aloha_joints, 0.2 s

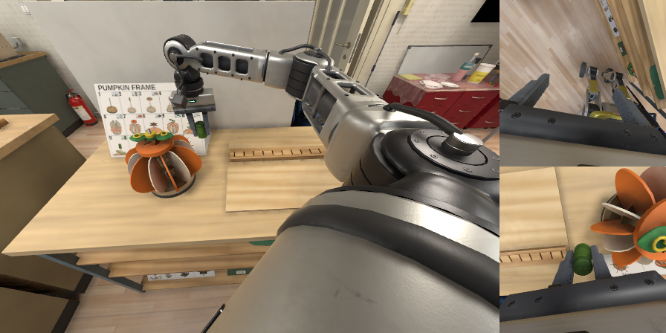R joints 91 49 -84 82 -90 97 -110, 511 -293 210, -1 0 -100, 60 80 -1, 28. L joints 112 71 -82 134 -64 105 -113, 280 249 302, 0 0 -100, 0 -100 0, 110. Torso joints 448. Base. Head -48 45. Camera 95 -60 504, 47 -52 -71, -74 -67 0
[1.957, 1.238, -1.434, 2.343, -1.119, 1.832, -1.967, 1.00, 1.582, 0.848, -1.468, 1.430, -1.579, 1.690, -1.914, 0.26, 0.448, 0.000, 0.000, 0.000, -0.836, 0.787]

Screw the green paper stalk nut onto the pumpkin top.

[1.959, 1.237, -1.433, 2.340, -1.116, 1.834, -1.968, 1.00, 1.654, 0.650, -1.493, 1.224, -1.553, 1.723, -2.225, 0.17, 0.447, 0.000, 0.000, 0.000, -0.835, 0.786]
